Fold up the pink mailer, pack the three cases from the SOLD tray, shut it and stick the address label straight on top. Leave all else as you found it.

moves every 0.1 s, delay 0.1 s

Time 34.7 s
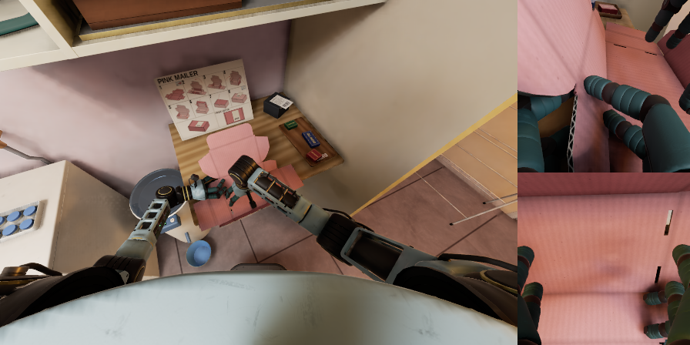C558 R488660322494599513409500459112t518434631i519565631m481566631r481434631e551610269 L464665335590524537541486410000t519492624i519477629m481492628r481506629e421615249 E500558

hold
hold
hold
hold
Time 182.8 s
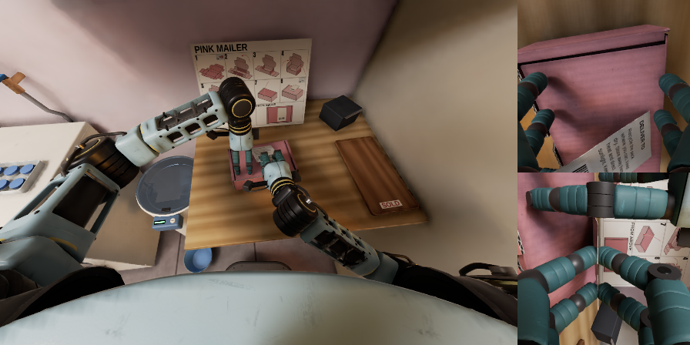C558 R510605324482539590493408538000t519490629i519501629m481500628r481489629e582615243 L490615333499600504496496600092t518554631i519445631m481446631r481556631e424574296 E500558

R500500498 L500497500501500499500
R500502498499500499500 L500492503
R499505498 L498485508502498500500
R497508498498500499500 L496480516504495500500
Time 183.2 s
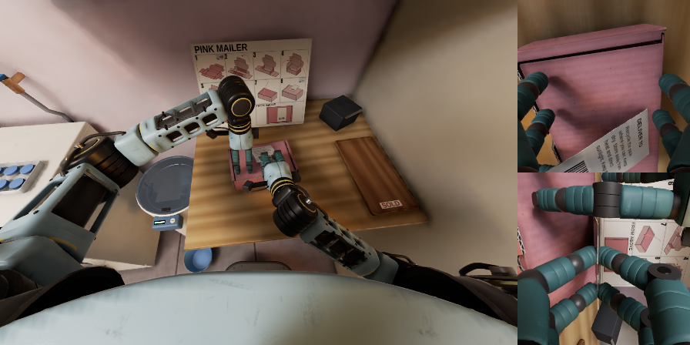C558 R510606324482539590493408538000t519490629i519501629m481500628r481489629e582615243 L490614333500600504496496600092t518554631i519446631m481446631r481554631e424573296 E500558

R496510498497500499500 L493480525505491501500
R496511498497500499500 L491482532506489501500
R496511498496500499500 L490485536507488501500
R496509498 L491487533507490501500
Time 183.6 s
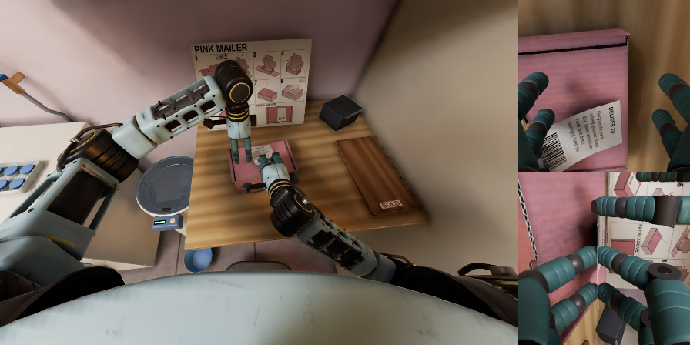C558 R509609323482542589492409541000t519490629i519501629m481500628r481489629e581615243 L488608341498600509487491599092t518554631i519446631m481446631r481554631e425570297 E500558

L494491522505493500500
L497495511503496500500
hold
hold
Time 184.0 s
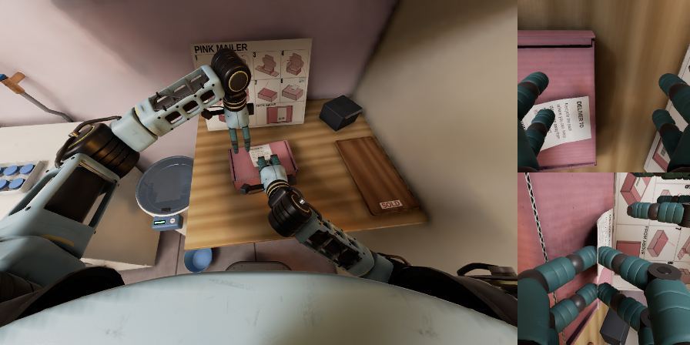C558 R508611323483544588491410543000t519490629i519501629m481500628r481489629e580616242 L486606348497599513480487597092t518554631i519446631m481446631r481554631e426568298 E500558

R500500499
Ri500483488r500512495
L509501504
L529504514
L544509522500501500500
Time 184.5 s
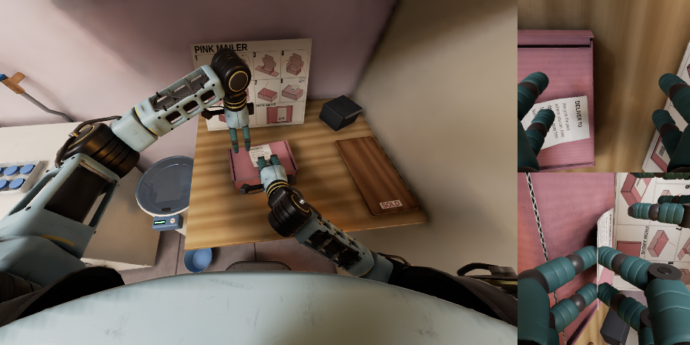C558 R508611323483544588491410543000t519490629i519501628m481500628r481488629e580616242 L486606349497599514479486597092t518554631i519446631m481446631r481554631e427567298 E500558

L547516524
L538521519
L523522511
L511520504
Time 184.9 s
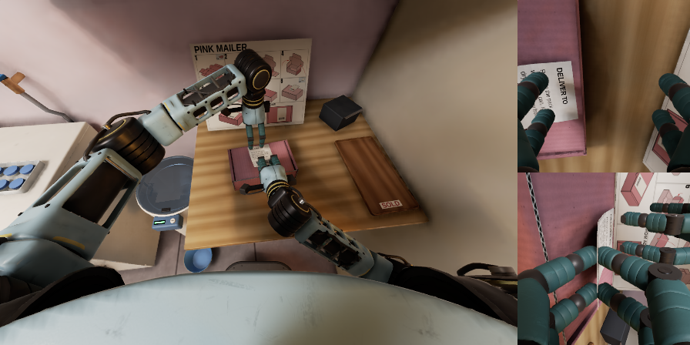C558 R508611323483544588491410543000t519490629i519501628m481500628r481488629e580616242 L499610355497599512480487597092t518554631i519446631m481446631r481554631e441566301 E500558

L503517500
L500512499
R500500499 L500507499
hold
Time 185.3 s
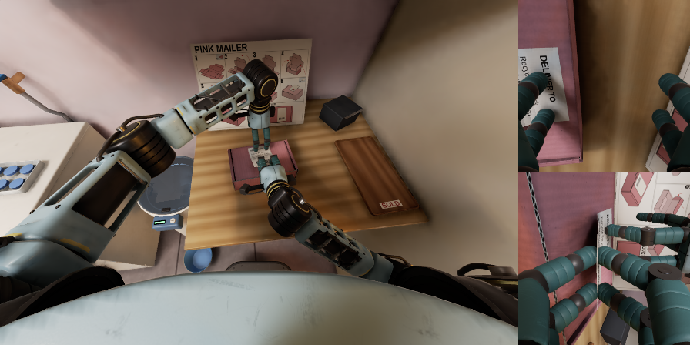C558 R508611323483544588491410543000t519489629i519501628m481500628r481489629e580616242 L502615357497599513480487597092t518554631i519445631m481446631r481554631e445568300 E500558

hold
hold
Rt500506498i500490495m500492496r500507498 Lm500500501
Rt500501500i500499500m500499500r500501500 L500504500502500501500
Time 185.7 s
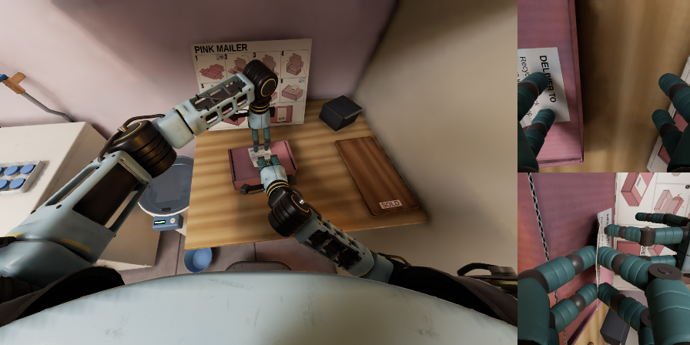C558 R508611323483544588491410543000t519489629i519500628m481500628r481489629e580616243 L502615357497599512480488597092t518554631i519446631m481446631r481554631e445567301 E500558

Rt500498500i500502500m500502500r500498500
Rt500496500i500504500m500504500r500496500
Rt500490500i500515500m500515500r500490500 L500505500502500502500
Rt500486501i500519502m500520502r500485501
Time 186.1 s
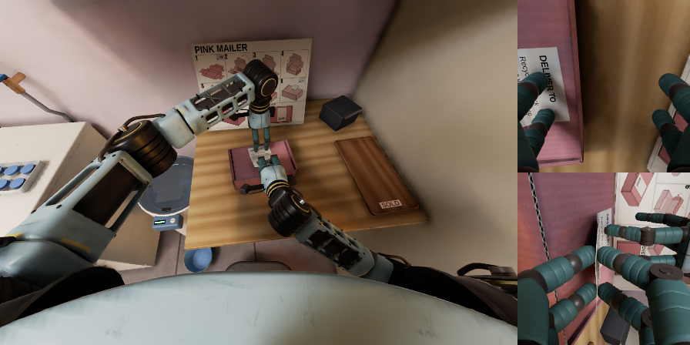C558 R508611323483544588491410543000t519487630i519502629m481502629r481487629e580616243 L502615357497599512480488597092t518554631i519446631m481446631r481554631e446567301 E500558

Rt500485501i500517502r500484501
Rt500488501m500511502r500486502 L500505499502500502500
Rr500490501 Li500501500
Rt500504500i500493499m500493499r500505500 L500505499502500503500
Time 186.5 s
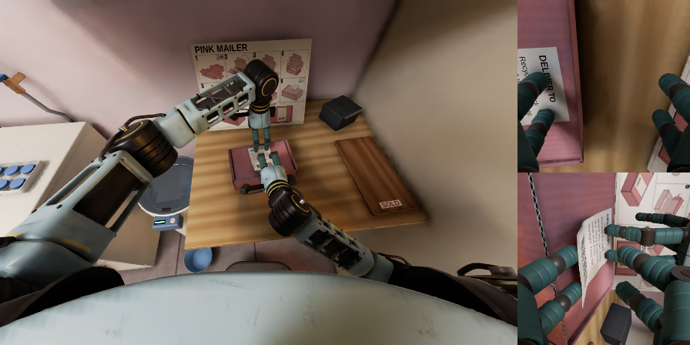C558 R508611323483544588491410543032t519472631i519520630m481520630r481471630e580616243 L502615357497599512480488597092t518554631i519445631m481446631r481554631e446567301 E500558

Rt500516497i500481494m500480493r500522495
Rt500525493i500470486m500469486r500535488
Rt500522492i500472485m500472485r500533486
Rt500511496i500487494m500488494r500518493
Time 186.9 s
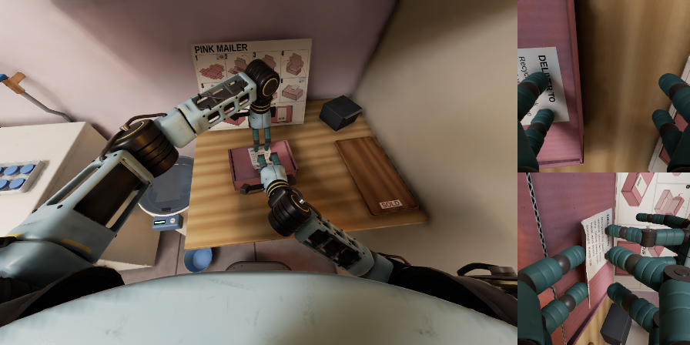C558 R508611324483544588491410543017t519478630i519511628m481511628r481478630e580616243 L502615357496599511481488597092t518554631i519446631m481445631r481554631e447567301 E500558

Rt500506499i500498501m500497500r500510497 Lm500506502
Rt500502501i500503504m500502503r500505500 Lm500507502
Rt500501501i500503502m500502502r500502500
Rt500500499i500500499m500500499r500501499 Lm500508502
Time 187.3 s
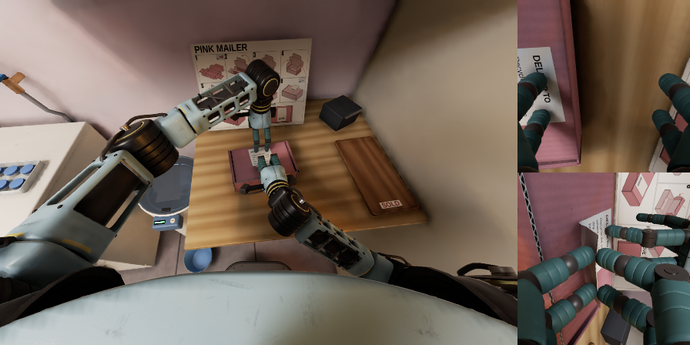C558 R508611323483544588491410543000t519485628i519501625m481501625r481486628e580616243 L502615357495599511481488597093t518554631i519445631m481442630r481554631e447567301 E500558

Rt500499499r500499499 Li500502501m500509502
Rt500497499i500501498m500501498r500497499
Rt500496499i500504499m500504499r500495499 Lm500510503
Rt500488501i500518504m500518504r500488501 Lm500510503
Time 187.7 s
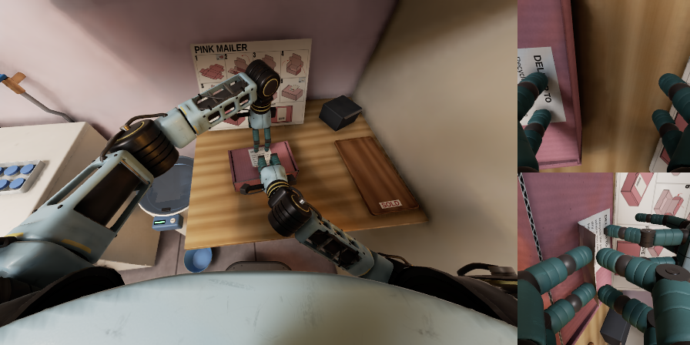C558 R508611324483544588491410543002t519483629i519502625m481502625r481485629e580616243 L502615357495599511481488597092t518554631i519445631m481442630r481554631e447567301 E500558

Rt500486502i500521506m500521506r500486502 Lm500511503
Rt500485502i500519505m500519505r500485502
Rt500487502i500513503m500513503r500487502 Lm500511502
Rr500490502 Lm500511502
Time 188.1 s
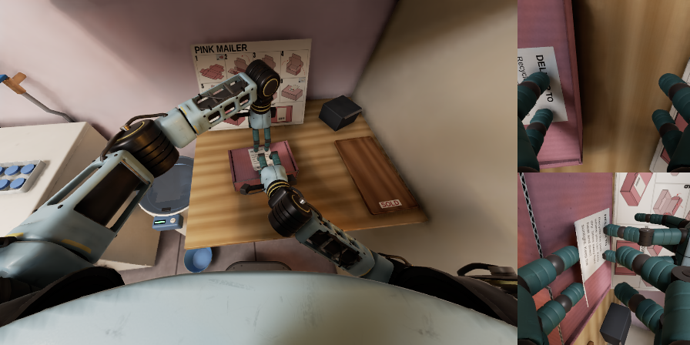C558 R508610323482544588491410543033t519471630i519520629m481520629r481473630e580616243 L502615357495599511481488597091t518554631i519447632m481444631r481554631e447567301 E500558

Rt500497501i500500501m500500501r500497501 Li500499500m500511502
Rt500510499i500487497m500487497r500514498 Li500499499m500511502
Rt500519496i500474491m500474491r500529492
Rt500526492i500467484m500467484r500538485 Li500499499
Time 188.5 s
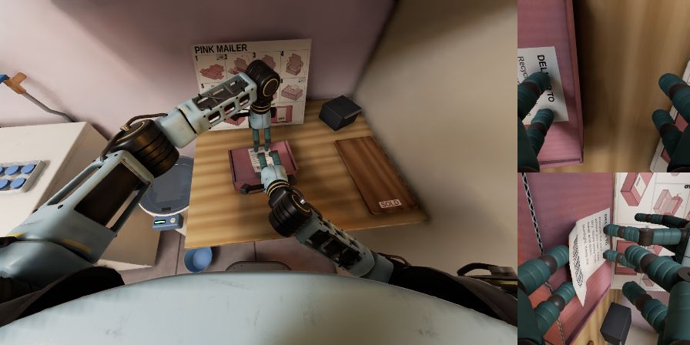C558 R508610323482544588491410543040t519467631i519523630m481523630r481468631e580616244 L502615357496599511481488597091t518554631i519447632m481445631r481554631e447567302 E500558

Rt500514496i500481492m500481492r500523492 Lm500512502
Rt500508499i500494499m500494499r500513496
Rt500501502i500505506m500505506r500504500 Lm500515502
Rt500498502i500509506m500510507r500499501 Lm500515502
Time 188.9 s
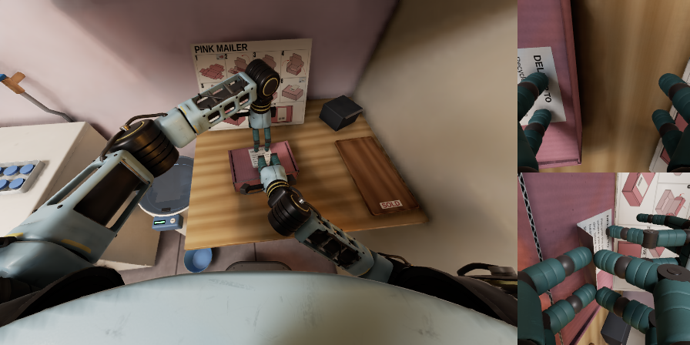C558 R508611324483544588491410543001t519483628i519500622m481500622r481486628e580616243 L502615356496599511481489598092t518554631i519446631m481443630r481554631e447567301 E500558

Rt500500501i500505504m500505505r500501501 Lm500515502
Rt500500501i500504503m500504503r500500501
Rt500500501i500503502m500502502r500500501 Lm500515503
Rm500502501
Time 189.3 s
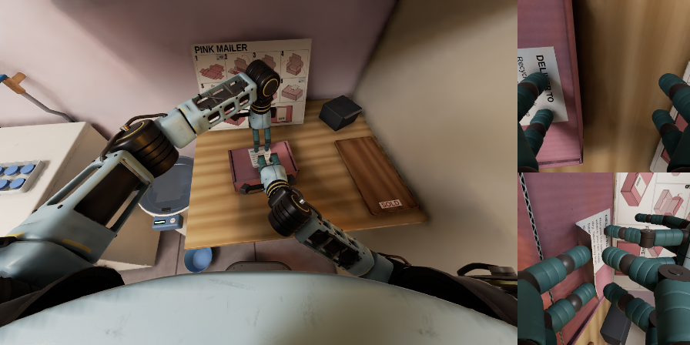C558 R508611324482544588491410543008t519482630i519506628m481507628r481485629e580616243 L502615357496599511481488597092t518554631i519446631m481444630r481554631e447567301 E500558

R500499496498500500500i500500499m500500499 Lm500515503
R501498493497500499500t500499499m500500499r500499499 L498505502502499501500m500516503
R502497490496500499500t500497499i500502499m500502499r500497499
R502496488495500499500t500496499i500505500m500505500r500496499 L498505501
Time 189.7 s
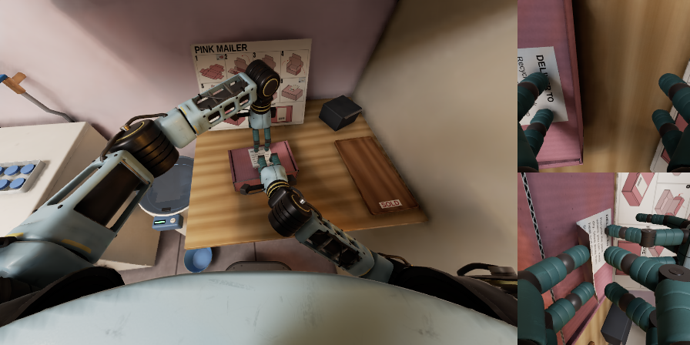C558 R508611323483545588491411544012t519480631i519508628m481508628r481483631e580616243 L502615357496599511481488598092t518554631i519446631m481444631r481554631e447567301 E500558

R503494486495499499500t500484499i500523502m500523502r500484499 L499505500503499501500m500518503
R503494484495499499500t500482499i500524502m500524502r500482499
R502494483495499499500t500483499i500521502m500521502r500483499 Lm500519502
R502495484495499499500t500489499r500488499 L498506500503499501500m500520502
